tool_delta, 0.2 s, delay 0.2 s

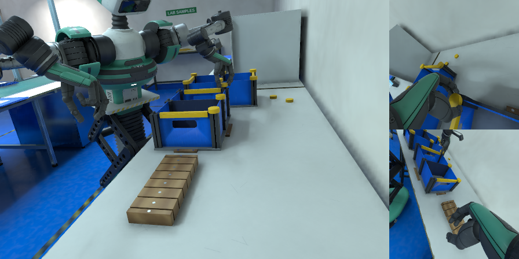R -278 176 631, -1 100 0, 91 1 42, 21, tips 15 28 125, 24 64 126, 7 65 125, -10 40 66, -21 39 60. L 101 233 1130, -1 100 -1, -84 -1 -54, 28, tips 15 -23 124, 24 -64 125, 6 -68 125, -10 -43 56, -22 -42 51. Base. Camera 1184, -4 35 93, 100 10 0

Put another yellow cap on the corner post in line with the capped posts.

R500500500500500500501t500500500m500499500r500500500l500500500 L502500500501499500485t500490498i499504499m500506498r500501500l500500500 B500500500
